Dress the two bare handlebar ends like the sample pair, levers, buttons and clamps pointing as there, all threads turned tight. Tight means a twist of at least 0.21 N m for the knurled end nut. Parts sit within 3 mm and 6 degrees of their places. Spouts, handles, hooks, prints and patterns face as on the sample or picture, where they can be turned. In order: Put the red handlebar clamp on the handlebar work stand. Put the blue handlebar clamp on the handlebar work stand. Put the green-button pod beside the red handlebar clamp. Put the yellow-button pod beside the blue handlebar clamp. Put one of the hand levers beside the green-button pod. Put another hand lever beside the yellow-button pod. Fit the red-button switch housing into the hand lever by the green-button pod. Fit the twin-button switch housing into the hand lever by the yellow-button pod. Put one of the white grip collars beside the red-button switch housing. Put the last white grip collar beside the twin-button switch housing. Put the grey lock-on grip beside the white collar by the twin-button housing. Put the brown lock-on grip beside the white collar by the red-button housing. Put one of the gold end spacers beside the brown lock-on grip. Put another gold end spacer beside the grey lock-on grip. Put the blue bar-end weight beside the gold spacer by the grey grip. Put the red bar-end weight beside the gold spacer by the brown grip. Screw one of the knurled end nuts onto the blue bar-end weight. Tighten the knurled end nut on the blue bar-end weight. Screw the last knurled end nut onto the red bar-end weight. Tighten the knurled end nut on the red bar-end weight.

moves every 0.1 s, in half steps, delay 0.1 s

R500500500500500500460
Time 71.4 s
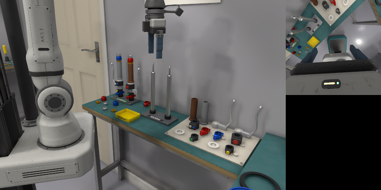C521 R511535450501600500520500402110e424464418

R504506500501500498460
R512514502502498496460
R527532505502498492460
R544554508503496486460
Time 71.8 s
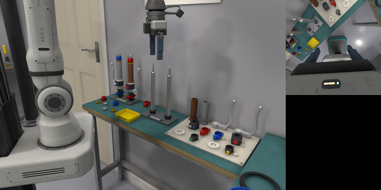C521 R513537450503600501520500402088e424464419

R561574510506494476460
R572588509512494465464
R574592510513494459500
R572586509512494457500
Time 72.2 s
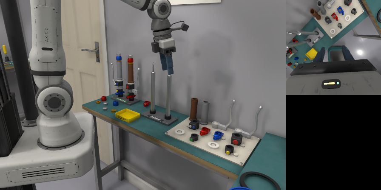C521 R526554452522597507524501403052e430464420

R568582509510494456500
R564578507509494457500
R552564505507494465500
R537546504504496475500
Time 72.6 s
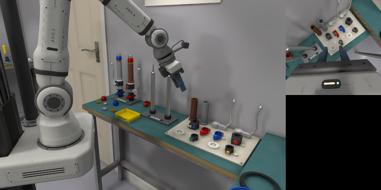C521 R540571454549586515529500404038e439465423

R527532501502496480500
R525530500501496482500
R526532503502494483500
R533542502502488483500
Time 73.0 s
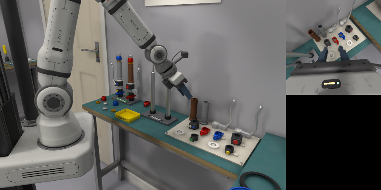C521 R546579455561577518532497405038e447467425

R543554500503480481500
R548562503504474484500
R547564505504470488500
R543562505505466496500
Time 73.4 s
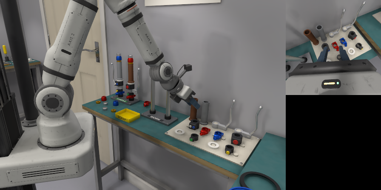C521 R556591456565569530546495412038e463472427

R539560503504464502500
R535554503504464505500
R531548501504468505500
R523540499503474504500
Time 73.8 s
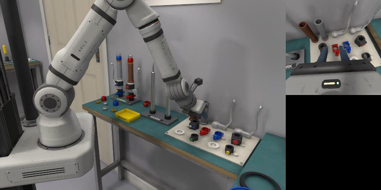C521 R564603457554569548568498426038e482482425

R514524499501482503500
R507510499499490502500
hold
R500500500
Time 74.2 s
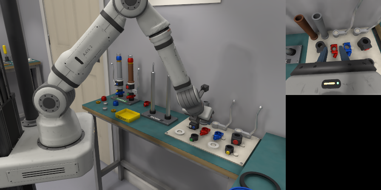C521 R567608456547570555576500435038e490489422

hold
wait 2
R501506503
R504516505
R510530510500502500500
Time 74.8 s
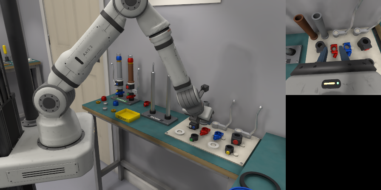C521 R567609457547570554576500435038e490489422

R513542514
R512544516
R512540516
R509530512
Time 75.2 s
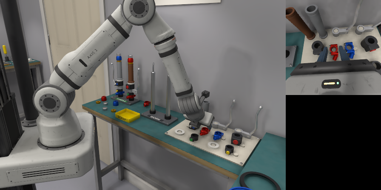C521 R569617459547570554575500434038e496495424

R506518506
R504508502
hold
hold
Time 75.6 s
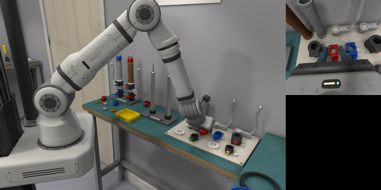C521 R571621461547570554575500434038e499499425

hold
R498498499500500500483
hold
hold
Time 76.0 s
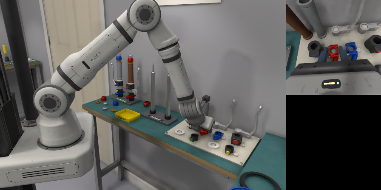C521 R571621461547570554575500434032e499499426

hold
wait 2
R500490500
R499474502
R496450503
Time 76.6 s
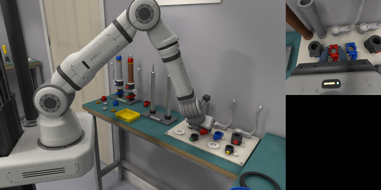C521 R571620461547570554575500434030e499498425

R492426507
R481406519500498500500
R468394530
R459392537499498502500
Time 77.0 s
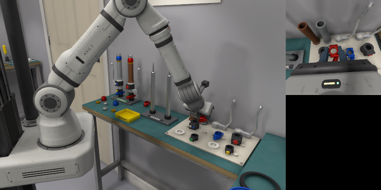C521 R568603464547570554576500434030e489488426

R455392542
R454394543
R451396544
R448398545
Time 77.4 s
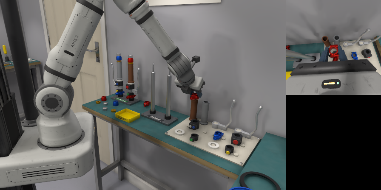C521 R558580473546570554576500435030e469475427

R448398547503500499500
R445398547503502499500
R444402549
R442414548503502499500
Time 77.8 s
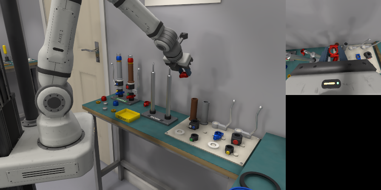C521 R546558483547570554575500434030e448467426

R443432547503502499500
R449458540
R460482533499500502500
R475496521
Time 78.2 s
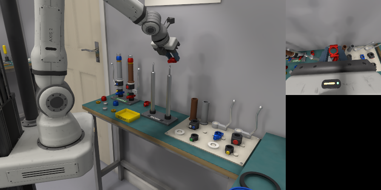C521 R535546492548569554574500433030e433464423

R487500511
R493500505
hold
hold
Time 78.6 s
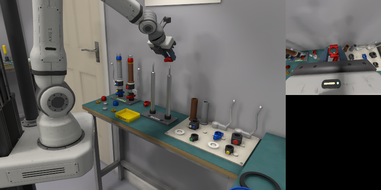C521 R532546495548569554574500433030e431464422

hold
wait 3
R501512498
R501528498
R502548496
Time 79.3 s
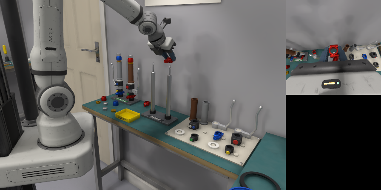C521 R532547494548569554575500433030e431464423

R502560496
R499558497
R498544499
R498532499
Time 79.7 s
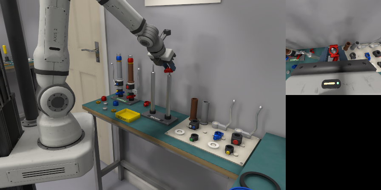C521 R532559494548569554575500433030e437465426

R500526500
R500534500
R499548497
R500560496497500501500
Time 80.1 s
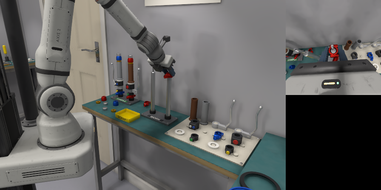C521 R532566495548569555575501433030e441466428

R500564496
R500574496
R500584496
R498598495
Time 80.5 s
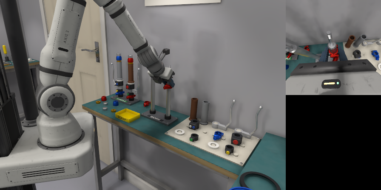C521 R532580495548569554575500434030e450468433

R498606495
R498610495
R498604495
R500584496
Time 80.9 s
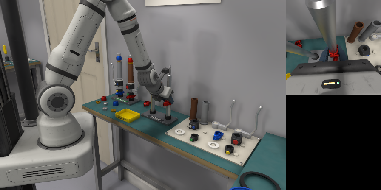C521 R532603495548569554575500434030e467477442

R500564496
R500538496
R500520496
R500506496
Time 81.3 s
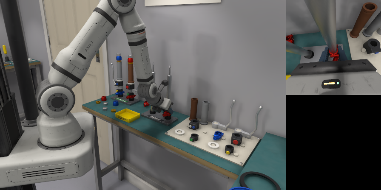C521 R532615495548569554575500434030e478485449

hold
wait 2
R500500500500500500500
hold
hold
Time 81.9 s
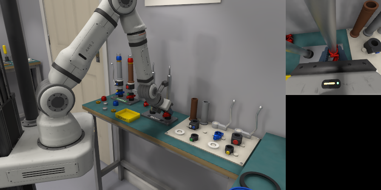C521 R532615495548569554575500434030e479486449

hold
R500498500500500500511
hold
hold
hold
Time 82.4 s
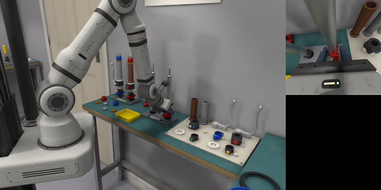C521 R532615495548569554575500434041e479486449

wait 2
R494490490
R485480481499502502500
R476466469
R473456462500500500503
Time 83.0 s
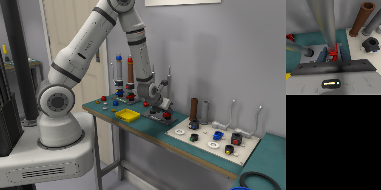C521 R531613493548569554575500433041e477484447

R487460452500504500500
R512472445501508503500
R549488438502510505500
R578500431502510505500
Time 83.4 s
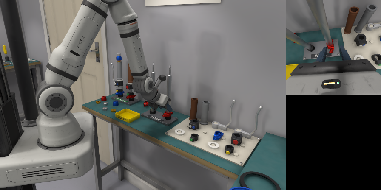C521 R529605483549570552572501431044e470477439

R597506430500504504500
R605508427499498502500
R610510427499494497500
R609510429500492496500
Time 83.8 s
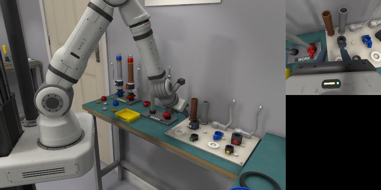C521 R548606467548571551570504429044e479481429

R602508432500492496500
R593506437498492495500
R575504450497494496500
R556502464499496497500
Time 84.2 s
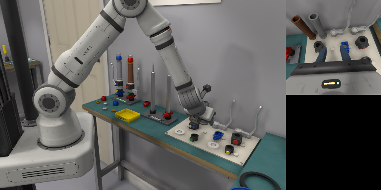C521 R570608452547570554575501434044e491490420

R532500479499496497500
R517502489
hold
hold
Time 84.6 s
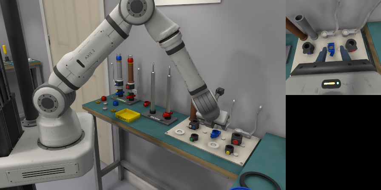C521 R578609447546570555577500436044e495494416

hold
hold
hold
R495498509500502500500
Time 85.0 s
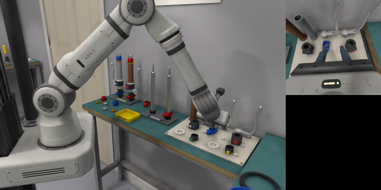C521 R579609447546570555577500436044e495494416

R490498519500504500500
R483500536500506500500
R482502547500506500500
R488516543500506500500
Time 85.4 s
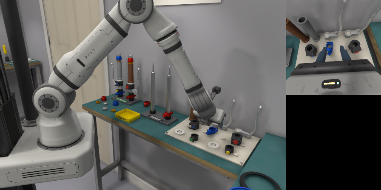C521 R576609452548570553574500433044e494493419

R500532534
R512548525
R516550520
R513540514
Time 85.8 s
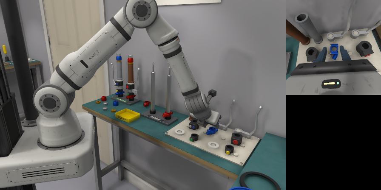C521 R577616460549570552573500432044e497496424

R509526509
hold
R501502503
hold
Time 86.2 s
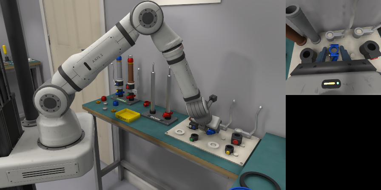C521 R579621461549569552573500432044e501501426

hold
R498500499500500500477
hold
hold
hold
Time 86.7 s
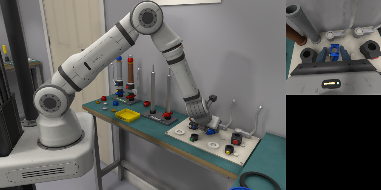C521 R578621461549569552573500432042e501501426

hold
hold
hold
hold
R500486500
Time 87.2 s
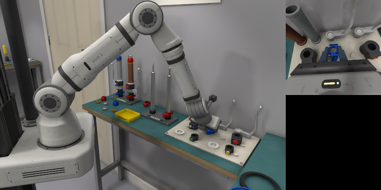C521 R578621461549569552573500432030e501501426

R499470502
R486446506500498500500
R467428511500494500500
R439414520500488500500
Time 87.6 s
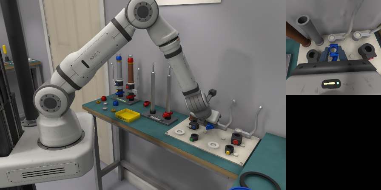C521 R576613462549570553574500432030e498497426

R417410528500484500500
R405410533502484501500
R404410535502484501500
R403412532499484502500
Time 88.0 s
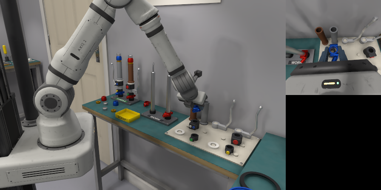C521 R559594468543569558580500440030e480481426

R403412532499484502500
R402412534500484500500
R401414535500486500500
R406416544499486502500
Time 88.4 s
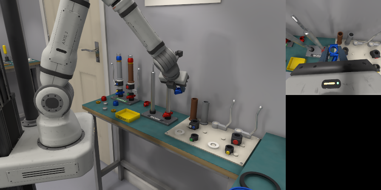C521 R538575475536570562586499450030e456469425

R412416557501488503500
R427416572501490503500
R439418583502494501500
R457426593
